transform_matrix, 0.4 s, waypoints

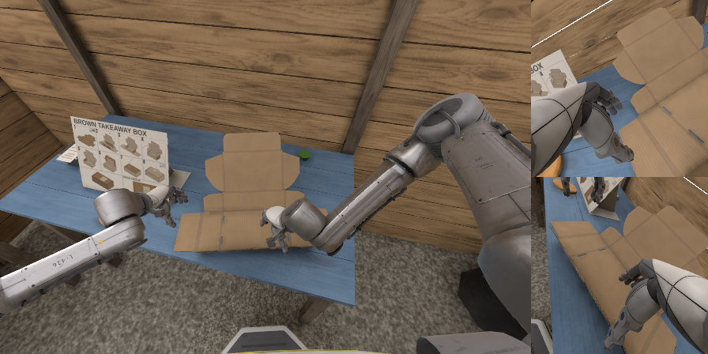R 441 -42 99, -14 -1 -99, 89 44 -13, 104, tips 9 -11 133, 25 113 135, 7 114 135, -11 113 131. L 534 272 125, 0 -18 -98, -99 10 -2, 75, tips 11 -2 134, 25 -95 136, 7 -92 135, -11 -92 131. Base. Camera 131 -2 764, 65 -3 -76, -5 -100 0
right matrix: -0.440 0.886 -0.144 0.441 0.896 0.443 -0.012 -0.042 0.053 -0.135 -0.989 0.099; gripper: 0.104; thumb: 0.009 -0.011 0.133; index: 0.025 0.113 0.135; middle: 0.007 0.114 0.135; ring: -0.011 0.113 0.131
left matrix: -0.106 -0.994 0.003 0.534 -0.978 0.103 -0.183 0.272 0.181 -0.022 -0.983 0.125; gripper: 0.075; thumb: 0.011 -0.002 0.134; index: 0.025 -0.095 0.136; middle: 0.007 -0.092 0.135; ring: -0.011 -0.092 0.131
base: 0.000 0.000 0.000

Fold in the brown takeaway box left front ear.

right matrix: -0.617 0.787 -0.029 0.504 0.785 0.618 0.049 -0.013 0.056 0.007 -0.998 0.084; thumb: 0.009 -0.010 0.133; index: 0.025 0.112 0.135; middle: 0.006 0.113 0.135
left matrix: -0.007 -1.000 -0.003 0.461 -0.970 0.008 -0.242 0.257 0.242 0.001 -0.970 0.061; gripper: 0.058; thumb: 0.012 -0.012 0.134; index: 0.025 -0.088 0.136; middle: 0.007 -0.088 0.135; ring: -0.011 -0.087 0.131
